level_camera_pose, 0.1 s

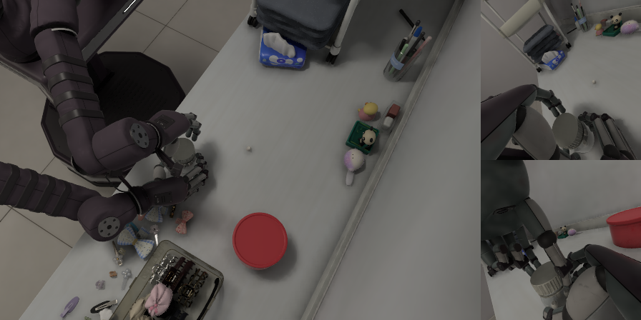R -121 872 360, 21 49 85, 98 -11 -18, 54, tips 15 7 140, 21 76 141, 4 76 141, -13 72 136, -27 71 121. L -122 827 361, 0 100 0, -50 0 -87, 72, tips 15 2 140, 24 -85 141, 6 -86 141, -9 -32 70, -23 -32 63. Camera 913, 2 93 38, 100 -2 0
R470718340521549585598489482054t500500500i500500500m500500500r500500500l500500500 L469707340500600500450500413072t500500500i500500500m500500500r500500500l500500500

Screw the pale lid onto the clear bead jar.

R470718340521549585598489482039t500531494i499481496m501488497r501497499 L470707340500600500450500414062t500495500i500505500m500505500r500500499
